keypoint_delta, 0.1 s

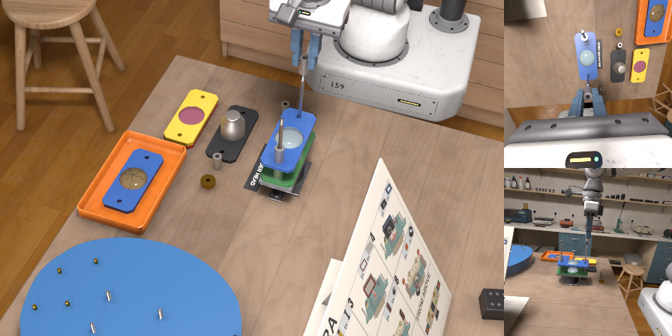R 94 786 886, 0 100 -1, -94 0 35, 15. Camera 1011, 1 76 64, 100 -2 0

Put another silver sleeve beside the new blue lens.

R499507500487500505515500495
